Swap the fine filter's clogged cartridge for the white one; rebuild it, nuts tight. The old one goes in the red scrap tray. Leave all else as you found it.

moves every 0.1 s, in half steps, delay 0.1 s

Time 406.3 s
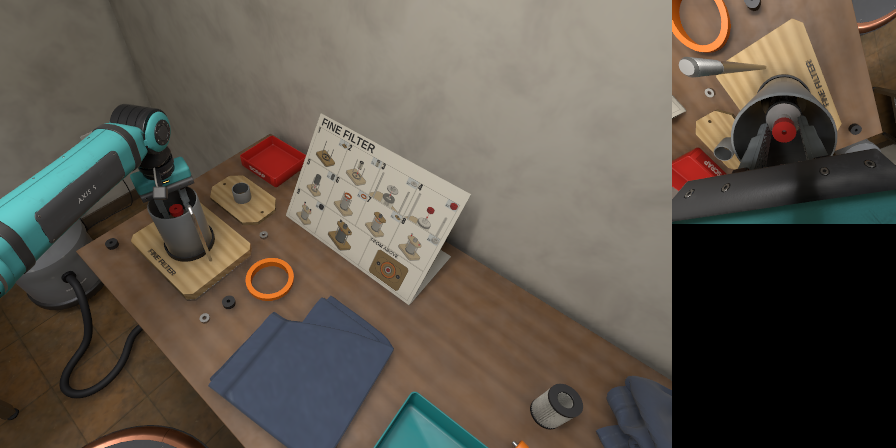C550 R411672403500600500411500453038

R499496498500632500500
R500496498502632500500
R500498498502632500500
R501498497499632498500
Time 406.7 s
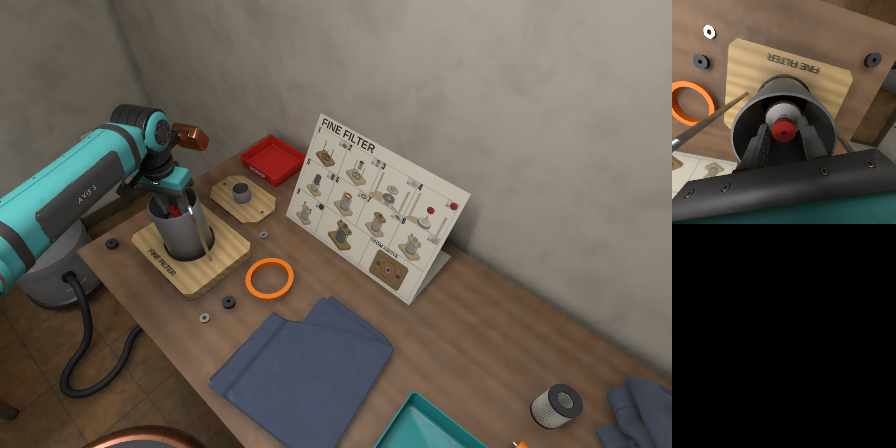C550 R411672403500600500406500534038

R501498497499632498500
R501498499499632499500
R499498497500632500500
R499498497500632500500
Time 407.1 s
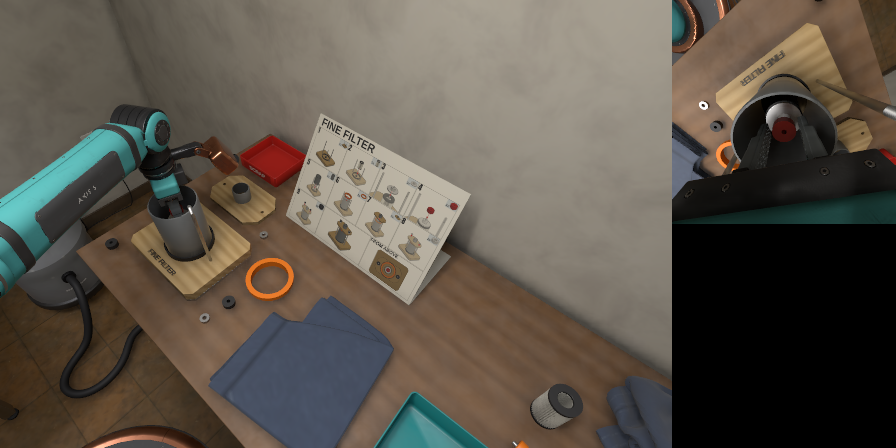C550 R411672403500600500462500593038

R500498498500632500500
R500498498500632498500
R500496498500632500500
R499496498498632501500
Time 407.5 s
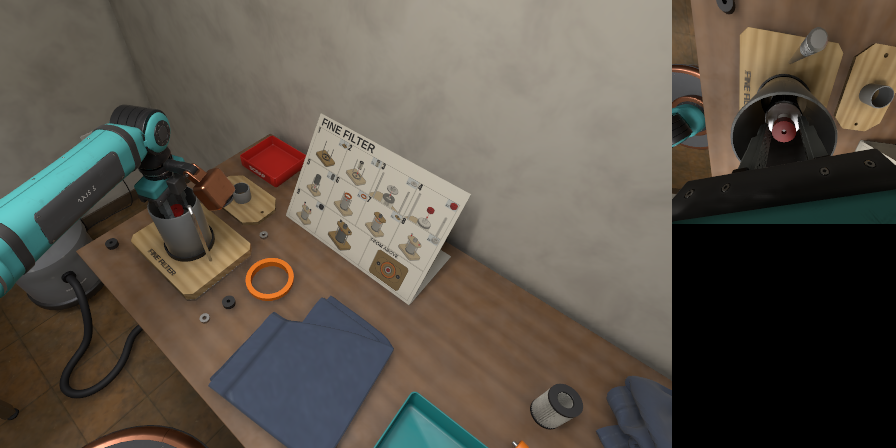C550 R411672403500600500544500590038

R500498497498632501500
R501498498499630502500
R499498497500596500500
R499496498500550500500
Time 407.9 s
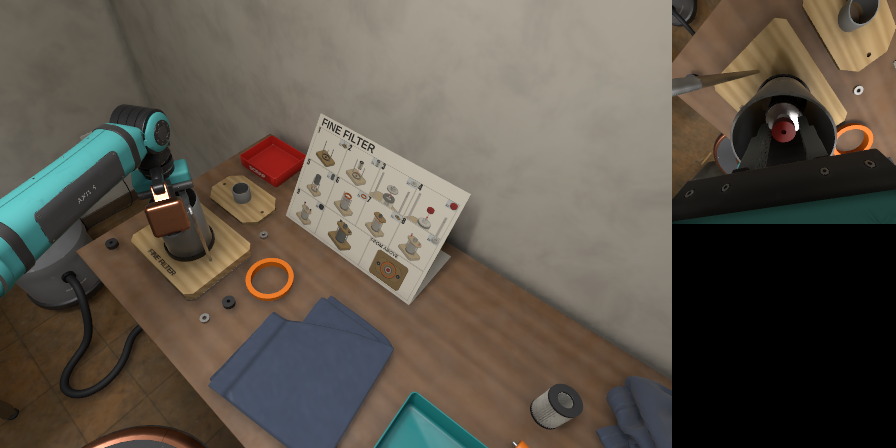C550 R411672403500600500596500528038

R500498498
hold
hold
R500498498500452500461
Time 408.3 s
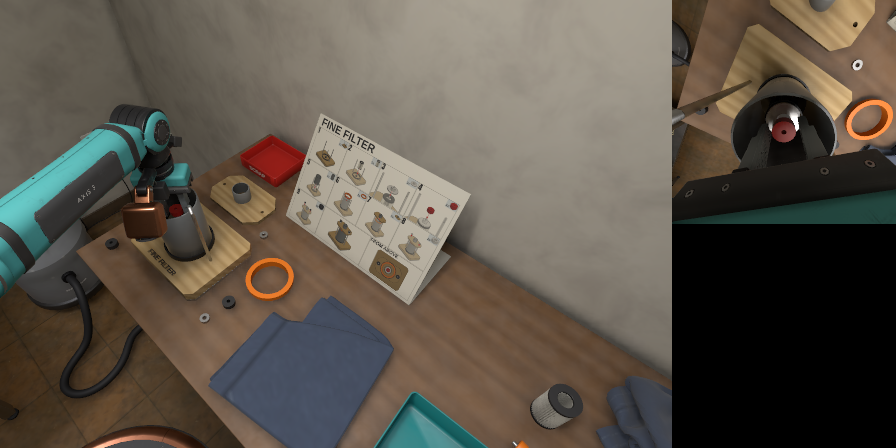C550 R411672403500600500600500506038

R500498498500406500500
R498498498500372500500
R501498498500368500500
R499498497500368500500
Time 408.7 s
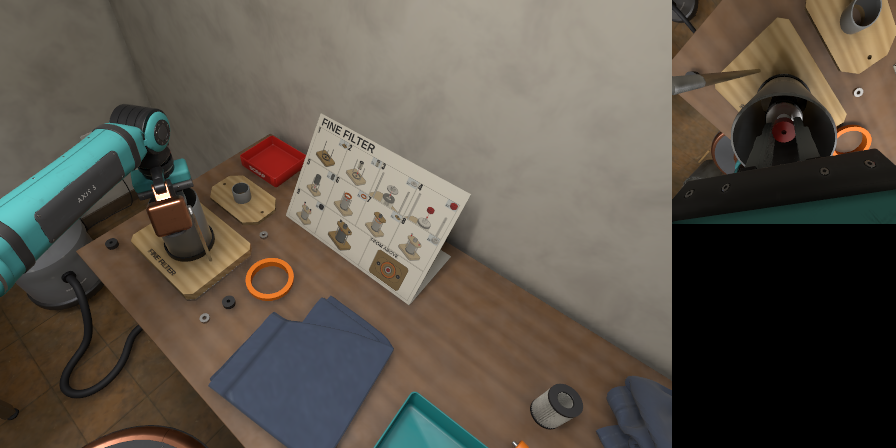C550 R411672403500600500587500550027

R500498497500368500500
R500498497500366500500
R501498497500366500500
R500498498500368500500
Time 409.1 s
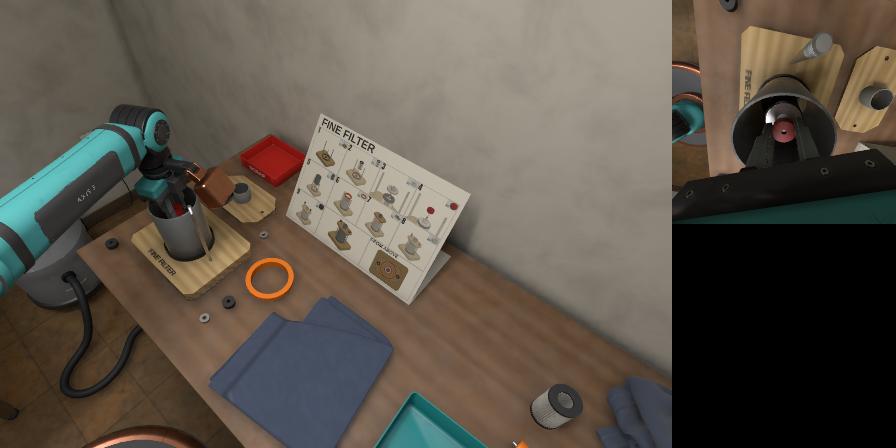C550 R411672403500600500521500598027

R500498498500368500500
R500498498500368500500
R501498498500368500500
R500498497500368500500
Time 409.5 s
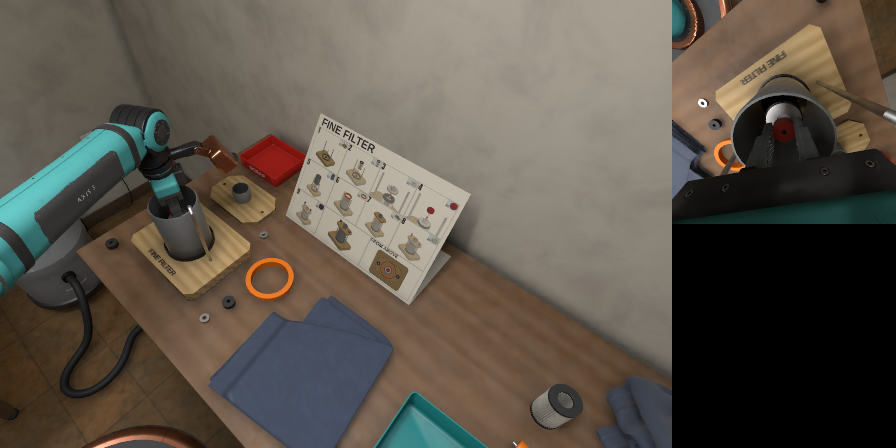C550 R411672403500600500441500581027

R500498497500368500500
R501498497500368500500
R501498497500368500500
R500498498500368500500
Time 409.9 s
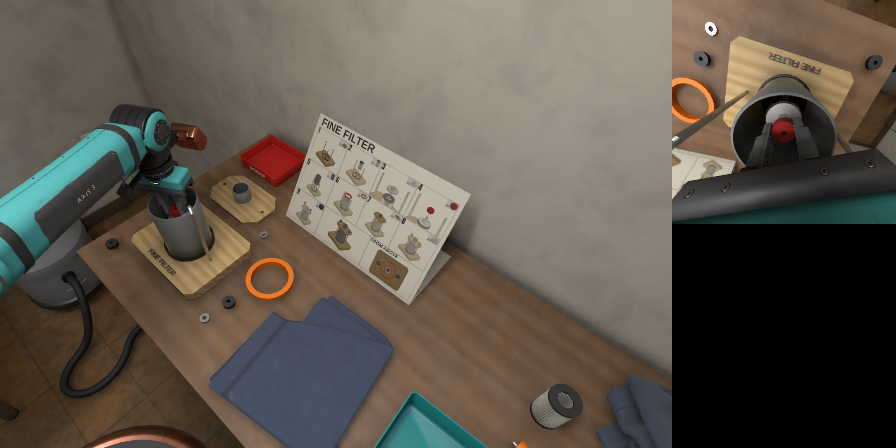C550 R411672403500600500401500511027

R500498498500368500500
R501498498500368500500
R499498497500366500500
R500498497500366500500
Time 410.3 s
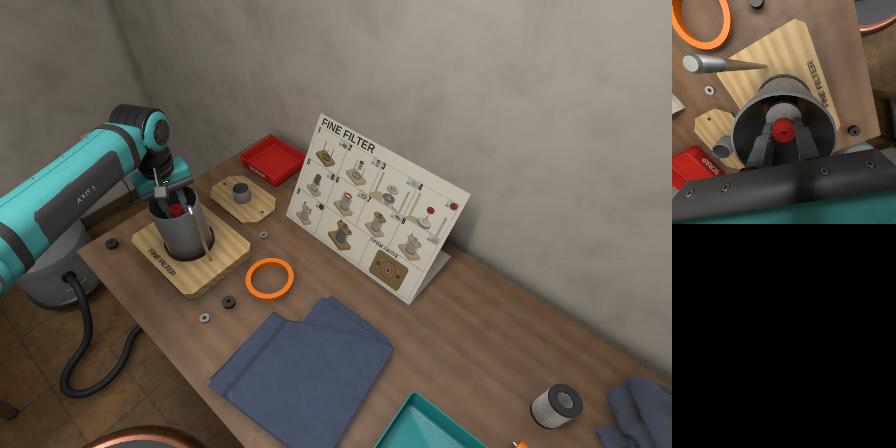C550 R411672403500600500425500434027

R500498497500368500500
R501498497500368500500
R500498498500368500500
R500498498500370502500
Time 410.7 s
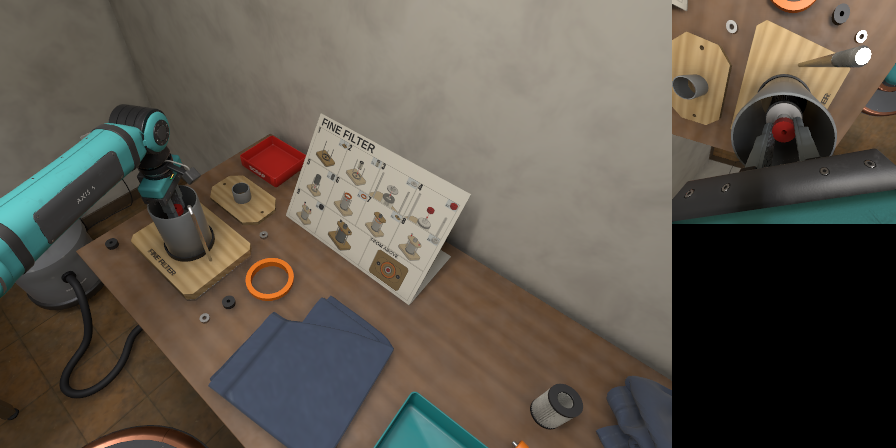C550 R411672403500600500499500400027

R500498498498406502500
R501498498500450500500
R499498497500486500500
hold
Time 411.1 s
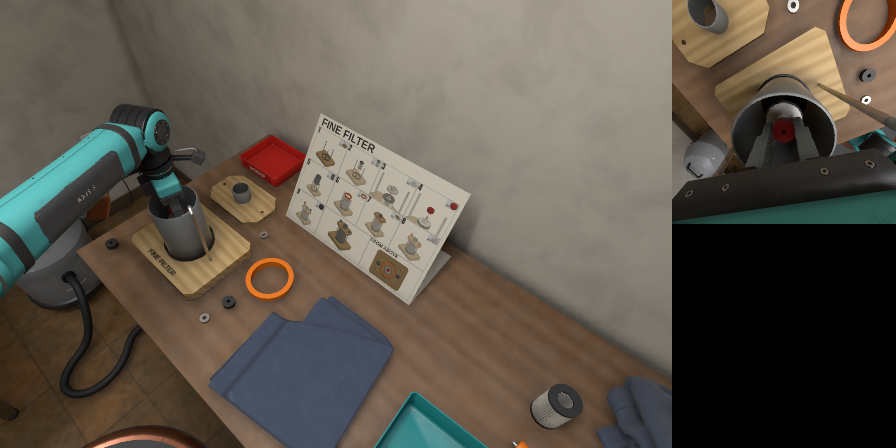C550 R411672403500600500558500418027

hold
R500498497500546500511
R500498497500594500500
R501498498500628500500
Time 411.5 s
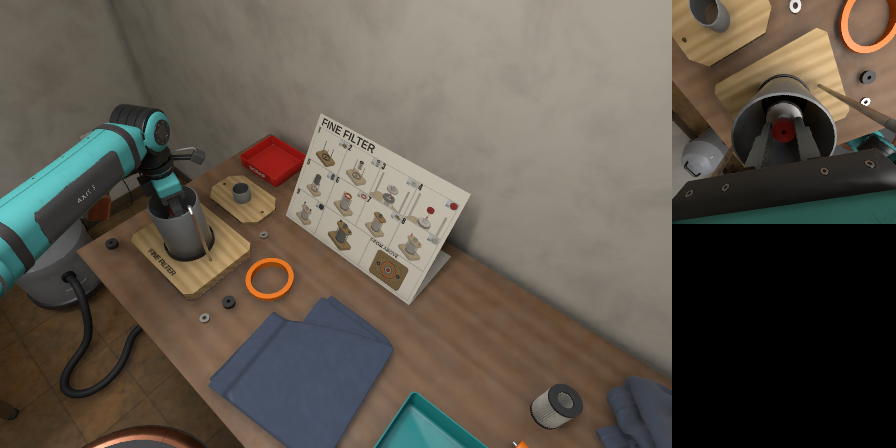C550 R411672403500600500554500416038

R501496498500632500500
R500496498500632500500
R500496496502634500500
R500498498502634500500
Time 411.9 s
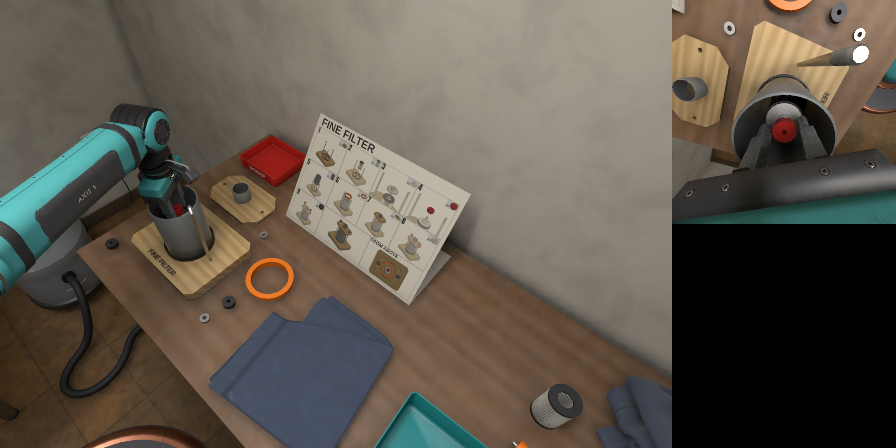C550 R411672403500600499476499403038

R501498497502632499500
R500498497500632500500
R500498497500632500500
R499498497501632498500
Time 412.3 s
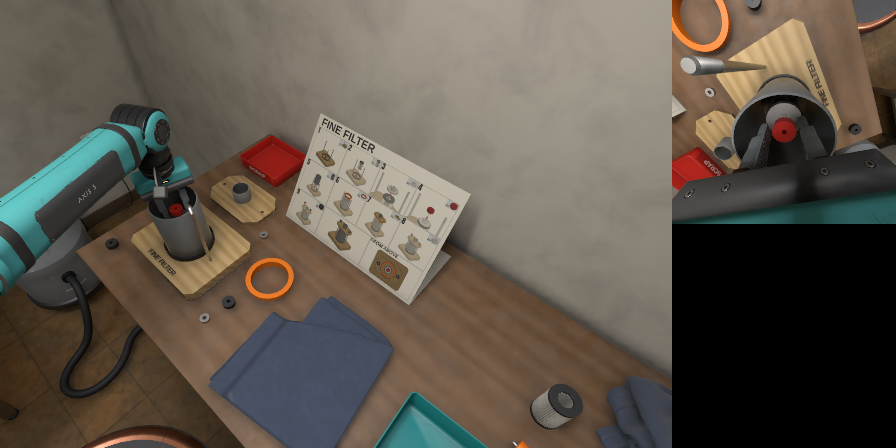C550 R411672403500600500412500453038

R501498498502632499500
R500498498502632498500
R500496498502632500500
R499496498500632500500
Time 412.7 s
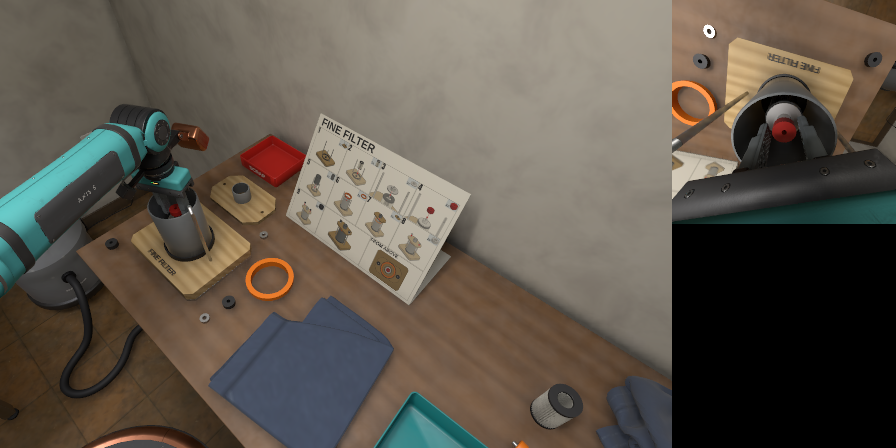C550 R411672403500600500406500534038

R501498497500632500500
R500498497499632499500
R499498497498632499500
R499496497498632499500
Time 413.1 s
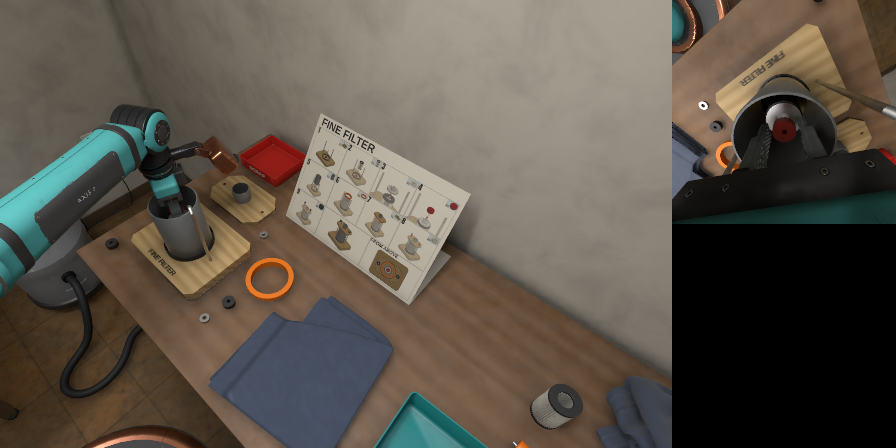C550 R411672403500600500462500593038

R500498498500632500500
R500498498500632500500
R500498498500632500500
R499498498500632500500
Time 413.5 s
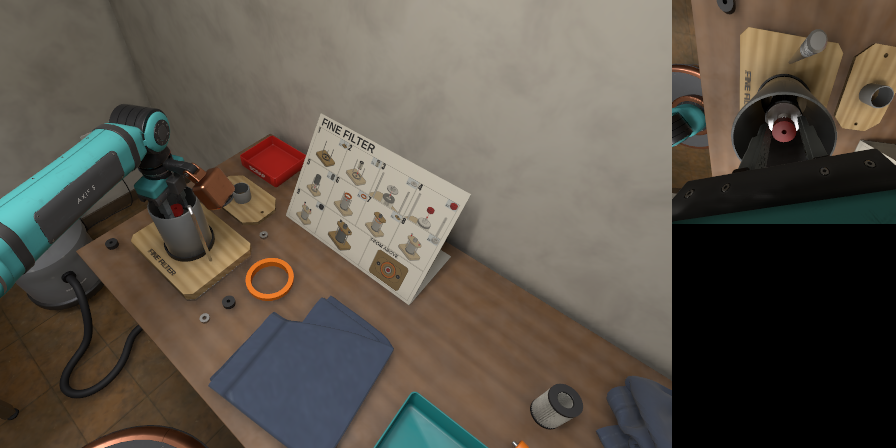C550 R411672403500600500543500590038

R500498497500632500500
R501498498499630502500
R501496498499596502500
hold
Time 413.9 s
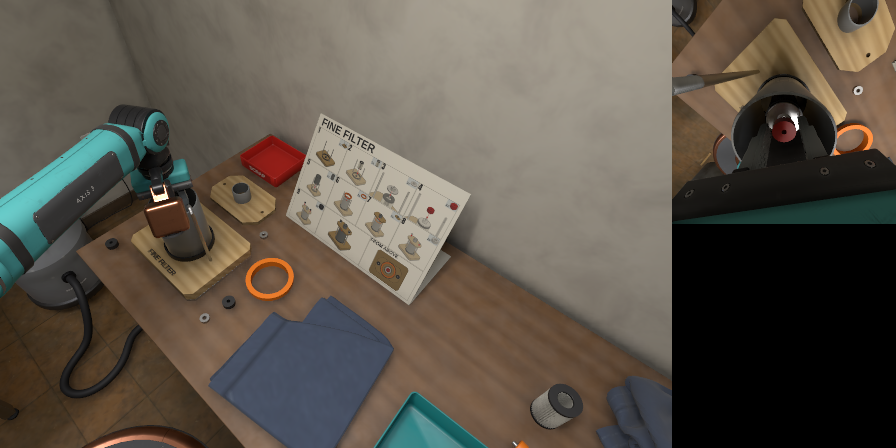C550 R411672403500600500596500528038

R500498498500514500500
hold
hold
R500496498500452500462
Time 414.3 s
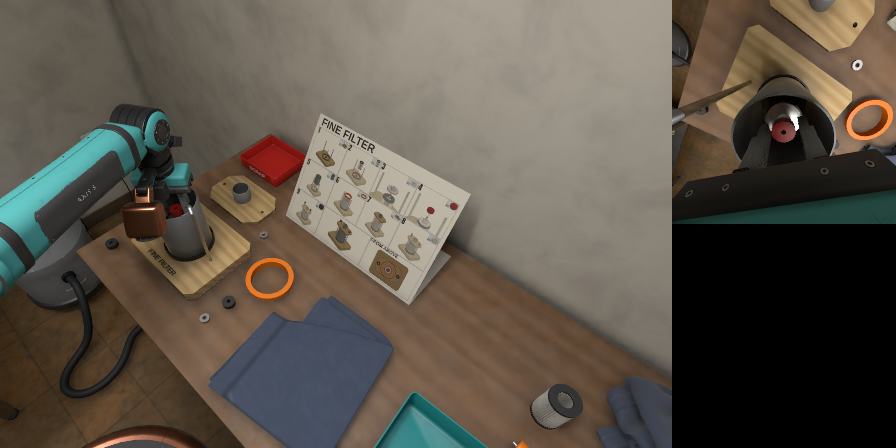C550 R411672403500600500600500506038

R500496496500406500500
R501496496500372500500
R501496496500366500500
R499496497500366500500
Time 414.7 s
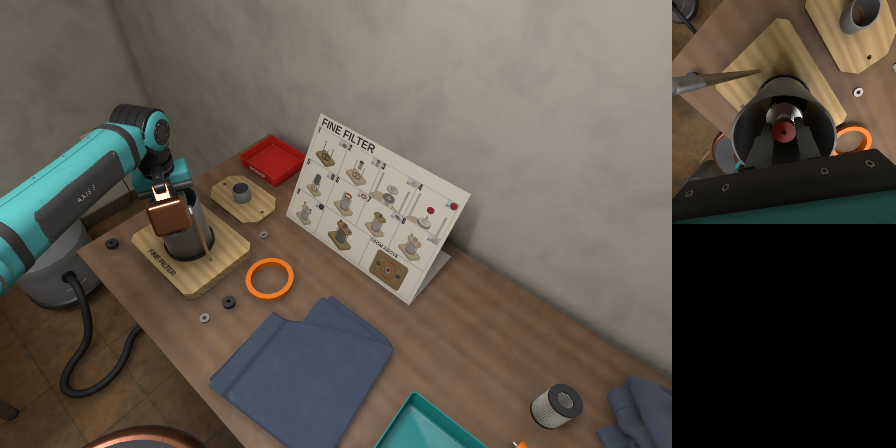C550 R411672403500600500587500549029

R500496497500366500500
R500496497500368500500
R501496497500368500500
R502496498500368500500
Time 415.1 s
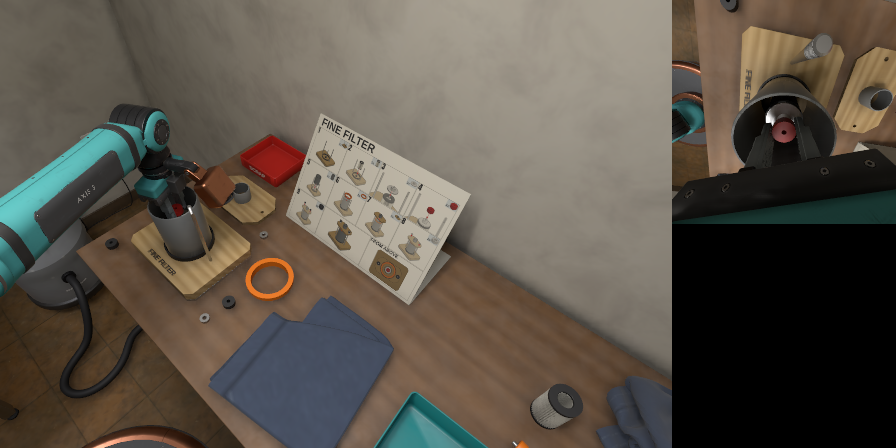C550 R411672403500600500521500598029

R500496498500368500500
R500494498500368500500
R501494498500368500500
R501494498500368500500
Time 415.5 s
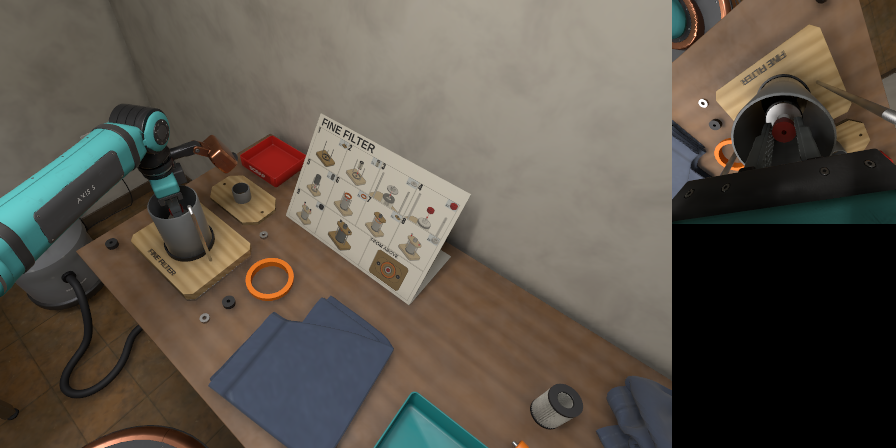C550 R411672403500600500442500581029

R500494497500368500500
R501494497500368500500
R501494497500366500500
R500494498500366500500
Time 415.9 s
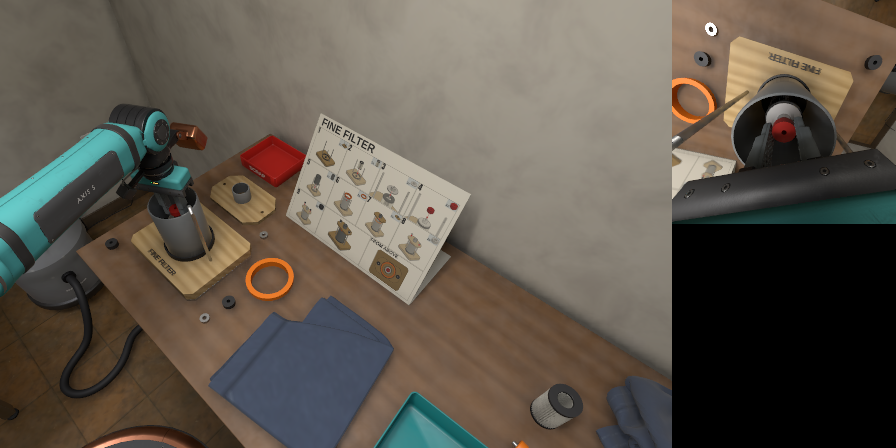C550 R411672403500600500401500511029

R500494498500368500500
R501492498500368500500
R501492498500368500500
R500492497500368500500
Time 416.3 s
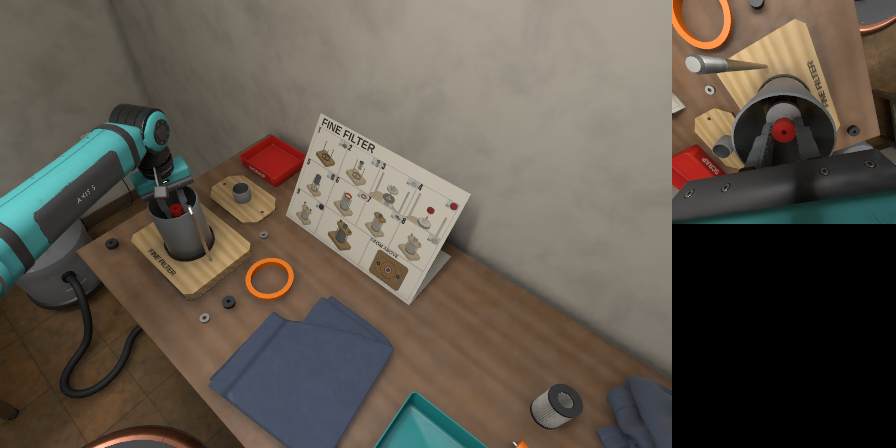C550 R411672403500600500425500434029

R500492497500368500500
R499492498500368500500
R500492498500368500500
R500492498500370500500
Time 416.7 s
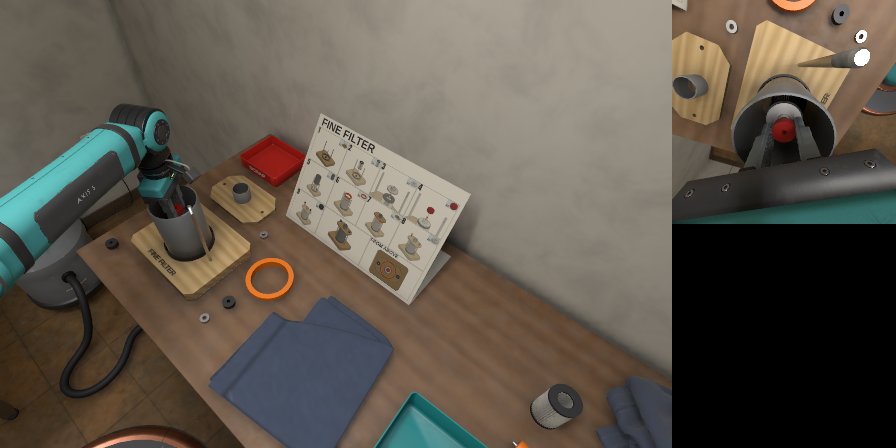C550 R411672403500600500499500400029

R500496498498404500500
R501498498498450499500
hold
hold
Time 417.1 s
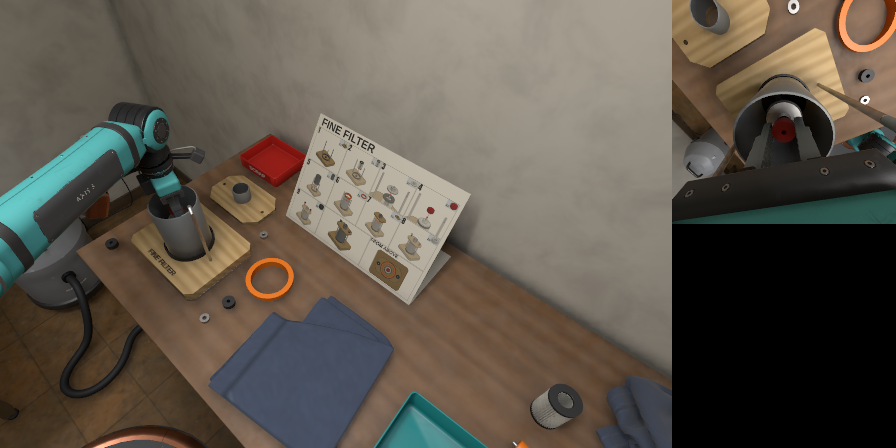C550 R411671403500600500558500419029

hold
R500484497
R500464497
R501432498
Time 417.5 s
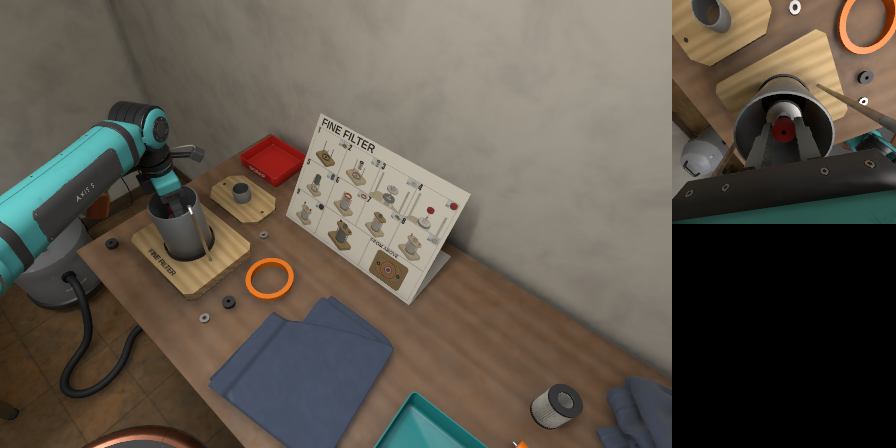C550 R411670403500600500558500419029

R507410497
R526410499
R550430499500506500500
R582470502500534500500
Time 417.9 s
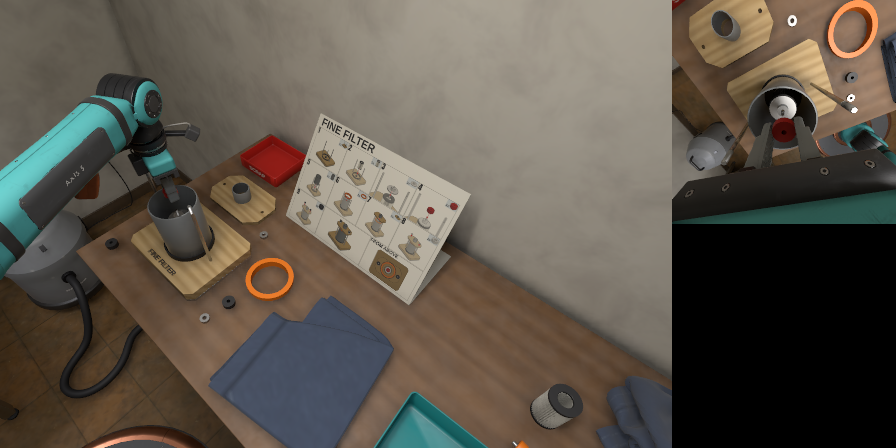C550 R413655403500600500558500419029

R610506504500568500500
R633536504500596500500
R644550504500608500500
R643566504501614498500
